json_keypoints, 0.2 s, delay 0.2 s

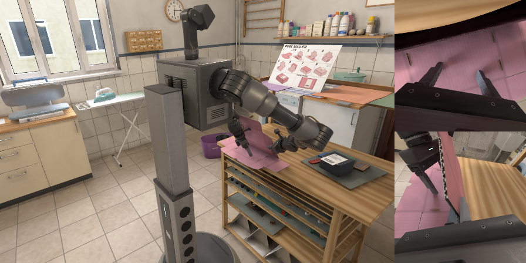R 521 -87 934, 19 85 -49, 92 1 38, 2. L 473 39 868, 39 -21 -90, -48 -88 0, 80. Base. Camera -544 -895 1609, 51 76 -40, 82 -57 -6
{"right": {"points": [497.7, -188.9, 993.5, 510.5, -87.3, 930.1, 531.2, -87.0, 938.6]}, "left": {"points": [426.7, 64.4, 975.4, 449.2, -5.0, 867.8, 497.3, 82.7, 867.8]}, "base": [0.0, 0.0, 0.000]}

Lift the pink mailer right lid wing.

{"right": {"points": [545.6, -178.2, 1009.7, 529.8, -82.1, 938.8, 548.8, -77.7, 943.4]}, "left": {"points": [428.8, 64.9, 965.4, 452.1, -3.6, 857.4, 498.7, 84.6, 857.7]}, "base": [0.0, 0.0, 0.001]}
